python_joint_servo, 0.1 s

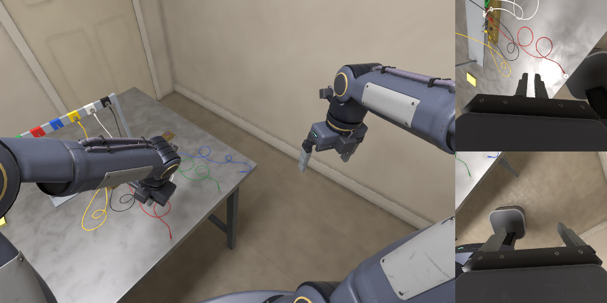R joints 9 2 -5 103 -20 71 -8, 366 -358 1069, 0 0 -100, 0 -100 0, 110. L joints -35 36 -7 107 -46 55 20, 445 100 960, 22 32 -92, -60 -70 -38, 14. Torso joints 528. Camera 48 -22 1541, 65 -17 -74, -26 -97 0
right.servo_j([0.159, 0.038, -0.081, 1.804, -0.356, 1.235, -0.132])
right.gripper.move(0.110)
left.servo_j([-0.614, 0.634, -0.123, 1.871, -0.800, 0.957, 0.353])
left.gripper.move(0.014)
torso.move(0.528)

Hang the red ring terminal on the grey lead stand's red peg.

left.servo_j([-0.570, 0.657, -0.116, 1.921, -0.630, 0.827, 0.575])
